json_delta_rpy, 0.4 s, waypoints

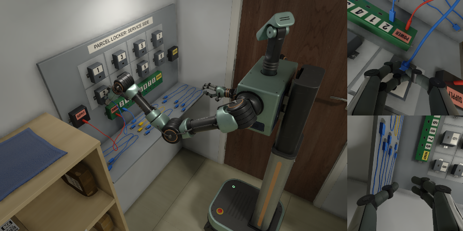R 483 -244 942, 99 8 -13, 11 27 96, 26, tips 0 -22 145, 12 21 147, -12 21 147. L 754 339 1127, 73 -7 -68, -24 90 -35, 0, tips 0 9 144, 12 -14 147, -12 5 140. Base. Camera -163 1007 1849, 46 -63 -62, -83 -56 -5

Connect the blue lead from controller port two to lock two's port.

{"right": {"position": {"x": 1.8, "y": 0.3, "z": -1.0}, "rotation": {"roll": 0.1, "pitch": 0.3, "yaw": 0.0}, "thumb": {"thumb_x": 0.0, "thumb_y": -0.2, "thumb_z": 0.1}, "index": {"index_x": 0.0, "index_y": 0.3, "index_z": 0.1}, "middle": {"middle_x": 0.0, "middle_y": 0.3, "middle_z": 0.1}}, "left": {"position": {"x": 12.9, "y": -0.7, "z": -4.3}, "rotation": {"roll": 0.0, "pitch": -0.2, "yaw": 0.2}, "thumb": {"thumb_x": 0.0, "thumb_y": -31.0, "thumb_z": -21.0}, "index": {"index_x": 0.0, "index_y": 32.0, "index_z": -16.0}, "middle": {"middle_x": 0.0, "middle_y": 9.6, "middle_z": -6.3}}, "base": {"forward": 0.2, "left": 0.0, "turn_left": 0.0}}
